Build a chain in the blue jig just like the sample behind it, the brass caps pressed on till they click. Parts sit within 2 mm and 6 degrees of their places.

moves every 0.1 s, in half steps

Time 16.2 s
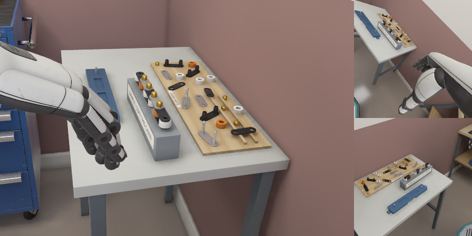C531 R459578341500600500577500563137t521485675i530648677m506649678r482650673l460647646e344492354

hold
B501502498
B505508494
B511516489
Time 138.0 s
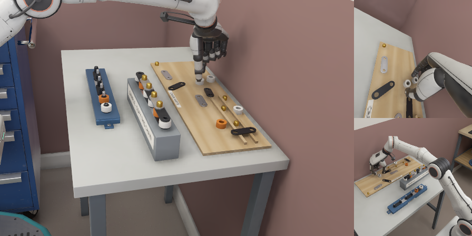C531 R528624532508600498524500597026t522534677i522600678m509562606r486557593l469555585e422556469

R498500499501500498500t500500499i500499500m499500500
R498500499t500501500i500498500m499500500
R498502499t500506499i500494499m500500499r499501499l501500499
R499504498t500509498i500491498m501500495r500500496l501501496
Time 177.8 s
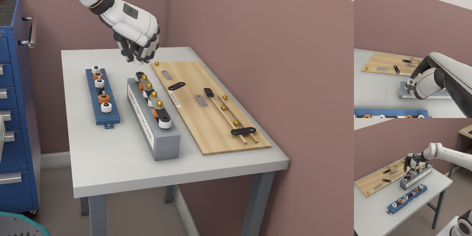C531 R476600492500592538600499503011t522544676i522589678m510564589r486561580l469559572e344525447

R409524509501452502500
R404544509503448503500
R412558510503452505500
R436560508503464505500
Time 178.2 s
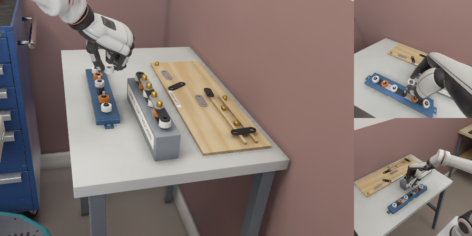C531 R459608494489593536594499533011t522544676i522589678m510564589r486561580l469559572e337526447

R459548506503476505500
R481530503501488502500
R496512501501496502500
R498504499501498502500t501507498i501492498r499501499
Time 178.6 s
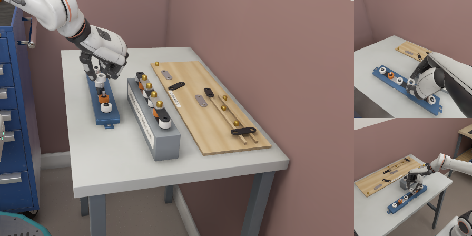C531 R453616495483592535590500543011t522544676i522589678m510564589r486561580l469559572e338526448

Rt501504499i501495499r499500500l500500501
Rt500503499i500496499m500499502r500499502l501499502
Rm500499504r500499503l501499503
Rr500499503
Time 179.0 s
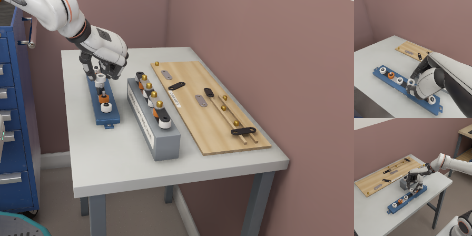C531 R453616495483592535590500544012t521543676i522589678m510563591r486560582l469558574e338526448

Rm499500503l501499502
R502500501
hold
hold
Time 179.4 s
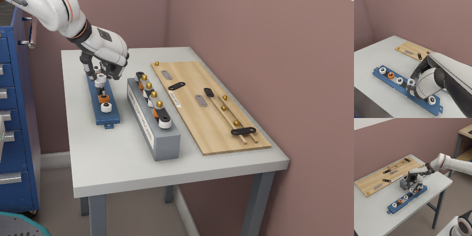C531 R453616495483592535590500544012t521543676i522590678m509563594r486559584l470557576e339526448

hold
hold
R498500499499500496500
R498500499498500491500
R496500501498500491500
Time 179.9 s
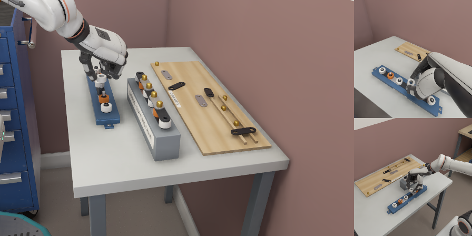C531 R453616495487593535590497544012t521543676i522590678m509563594r486559584l470557576e337526448

R496502501498500491500
R498506499
R501508498
R501512498
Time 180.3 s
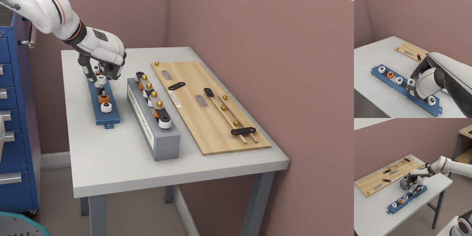C531 R453617495489593534590494544012t521543676i522590678m509563594r486559584l470557576e335527447

R500512500
R500510500
R501510498
R501510498
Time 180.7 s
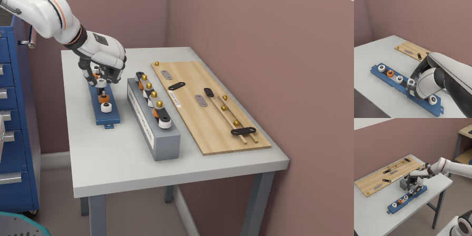C531 R453620495489593534590494544012t521543676i522590678m509563594r486559584l470557576e336526448

R501510498
R500510500
R500512500
R498512499
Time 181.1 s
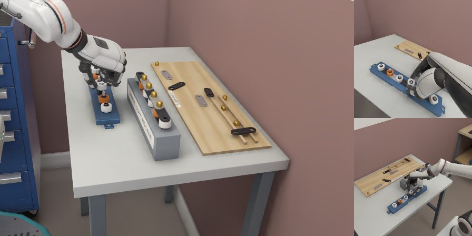C531 R453622495489593534590494544012t521544676i522590678m509563594r486559584l470557576e337526448

R499510498
R501510498
R501510498
R500510500
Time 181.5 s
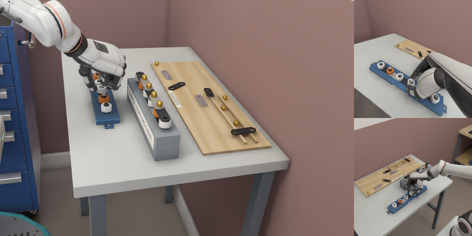C531 R453625495489593534590494544012t521544676i522590678m509563594r486559584l470557576e339526448

R500510500
hold
hold
Rm500500501r500500501
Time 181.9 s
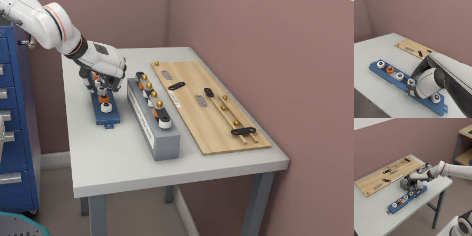C531 R453626495489593534590494544012t521544676i522590678m509563594r486559584l470557576e339526448

Rt500502500i500498500
Rt500499500i500501500m500500499r500500499
Rm500500499r500500499
Rt500498500i500501500
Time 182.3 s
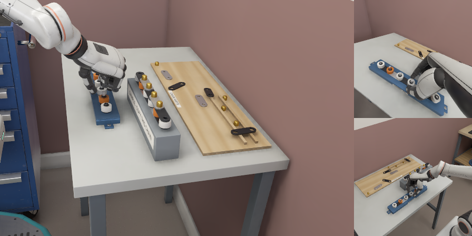C531 R453626495489593534590494544013t521542676i522591678m509562593r486559584l470557576e339526448

Rt500498500i499502500
Rt500497500i499504500m500500501
Rt500496500i500505500m500499504r500499503l500499502
Rm500499507r500498507l501498504
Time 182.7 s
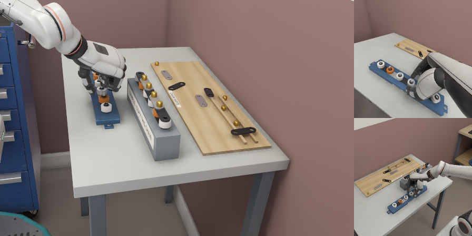C531 R453626495489593534590494544019t521538676i521596678m509562596r486558586l469556577e339526448

Rt500498500m500500507l501497504
Rm500500507r500499506l501498504
R501494498m500500503r500500503l500500503
R501486498m500500503r500500503
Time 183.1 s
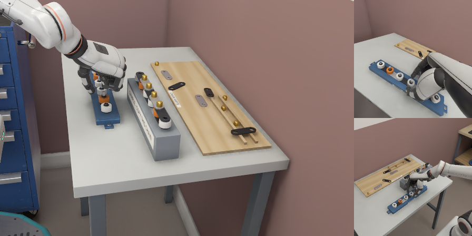C531 R453626495489593534590494544021t521537676i522597679m509561603r486557592l470554582e339526448

R506466500498498499500l500501502
R514442502496492499500
R532422504491482495500m499501501
R556416507486472492500
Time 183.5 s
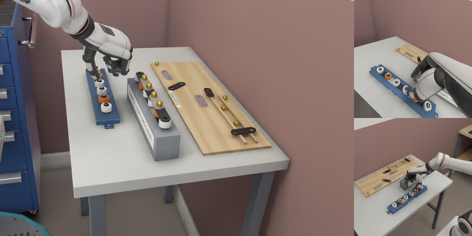C531 R458612495489595528585494552021t521537676i522597679m509561605r486557594l470555584e339526448

R580420511480460488500
R594434513477450486500
R600454512478448482500
R602468513481446478500
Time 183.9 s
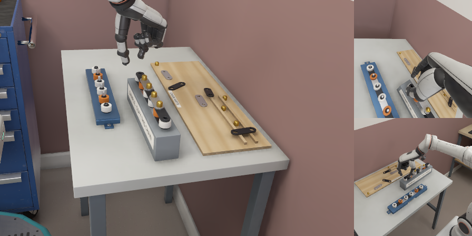C531 R478599497494600508560497580021t521537676i522597679m508562605r486557594l470555584e361524449

R600492512482444474500
R597520510487446472500
R599544508489446470500
R598562506492448469500
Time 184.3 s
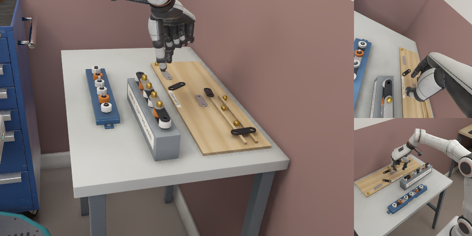C531 R501605499513599498522499598021t521537676i522597679m508562605r486557594l470555584e386529453

R597574508496446468500
R596578505498448468500
R582572502501454471500
R562560500502464476500
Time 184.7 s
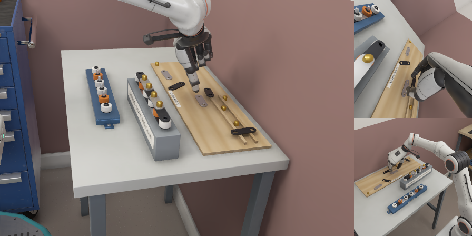C531 R522620500533594505485500599021t521537676i522597679m508562605r486557594l470555584e407540455

R542544499503478482500
R519526499503490490500
R504510499
hold
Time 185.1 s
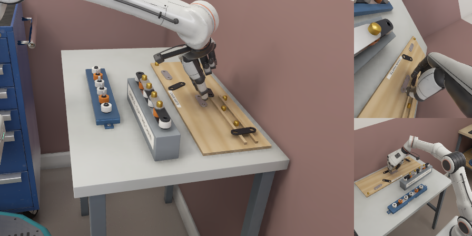C531 R526625500538592509477500597021t521537676i522597679m508562605r486557594l470555584e413545454

R498500499
hold
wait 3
R496498499
hold
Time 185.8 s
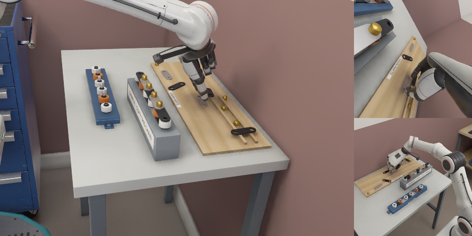C531 R526626500538592509478500597021t521537676i522597679m508562605r486557594l470555584e413544454

hold
Ri500498499
R497500497t500504500i500493499
R495502495i500494500
R497504495t500504500
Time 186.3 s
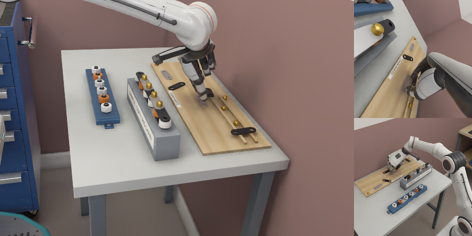C531 R526626500538592509478500597015t521541676i522592678m508562605r486557594l470555584e413544454

R499504498t500504500i500497500
R498508499t500501500i501497499m499500500
R498508499t500505499i501493498m499500498r500500497l501501498
R498508499t500499500i501500500m499500500r499500500l501500501
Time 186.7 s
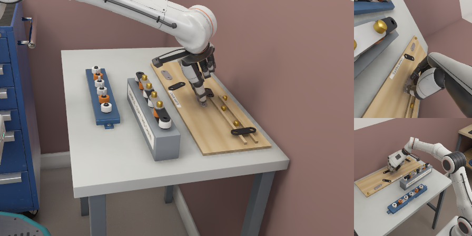C531 R526628500538592509478500597010t521544676i523587677m508562604r486557593l470555584e413544454

R498506499t500502500i500498500m499500500r500500499l501500500
R498504499t501505499i501496499m500500496r500501497l500501497
Rt501509498i501493498r500500496l501500496
Rm500500495r500500496l501501496
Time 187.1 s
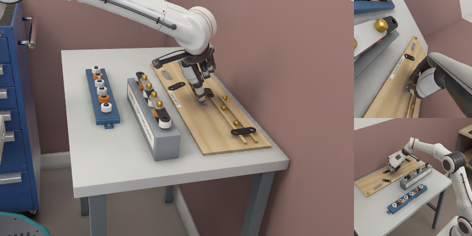C531 R526629500538592509478500597000t522551675i524582676m508562600r486557590l470556580e413544454

R499502498t499495501i499507502m499500503r500500503l500500503
Ri499510503m499499505r500500503
Ri498512504m499499505r500500503l500499503
Rt500498501i499509503m499501502r500500502l500499502
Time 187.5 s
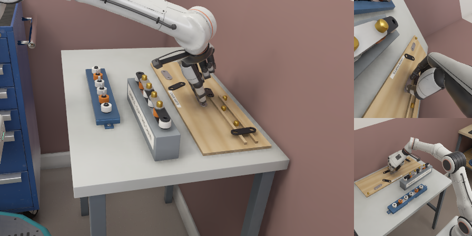C531 R526628500538592509478500597008t521545676i524587678m507561605r486557593l470556584e413544454

R496502501500500500500i498508502m499501501
R492502500i499507501
R486502496m499500501
R483500495i501500500
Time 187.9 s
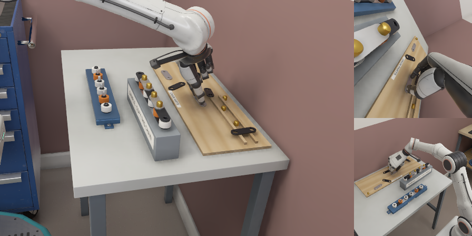C531 R524629499538592509478500597011t520545677i523592679m506562606r486557594l469555585e412544454

R479500494i501499499m498500500
R477498494i502498499
R477498492t502499500i503498499m498500499
R479498492
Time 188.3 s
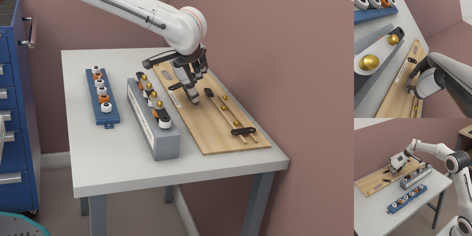C531 R519629498539592509478500597011t521544677i527589678m504562606r486557594l469555585e408541453

R486498496t501501500i499502500m500499499
R494496498t501506499i498499499m501499498r500500498l501501499
R498490499t501509498i498495498m502499495r500500496l501501496
R499484498t501509498i499493498r500500496
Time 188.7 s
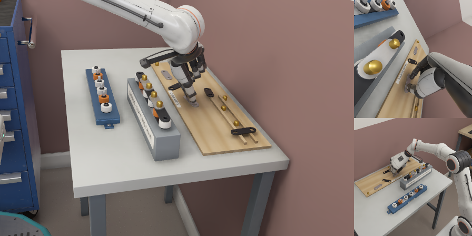C531 R518627498539592509478500597002t522550675i526585676m506561602r486557591l470556582e407540453

Ri499495499m502500495r500500496l501501496
R498494499t500503499i499498500m501500496r500500496l501501496
Rt499491502i497509502m501501506r500500504l500499504
Ri498507502r499501505l499500504
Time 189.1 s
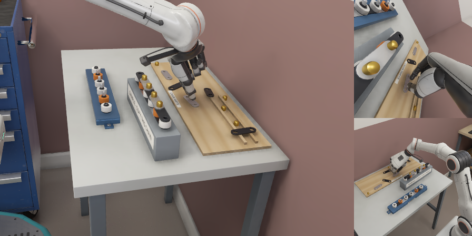C531 R518626498538592509478500597004t522549676i524587677m508561603r486557591l470556582e406539453

Rm500499504
R498494499m500500501r500500502l500500502
R498488499l501499501
R498482499l501499501
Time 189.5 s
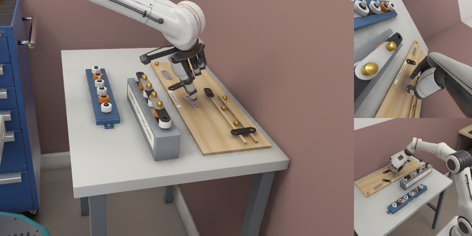C531 R518625498538592509478500597010t521545677i523589678m508561605r486557594l470556584e406539453

R499478498
R501480498
R500484500
R498492499
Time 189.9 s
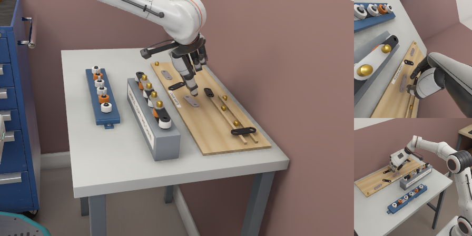C531 R518622498538592509478500597010t521545677i523589678m508561605r486557594l470555585e406539453

Rm499500500
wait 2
Rt500498500i500503501m499500500
Rt500486503i500513503
Rt499468503i499534503
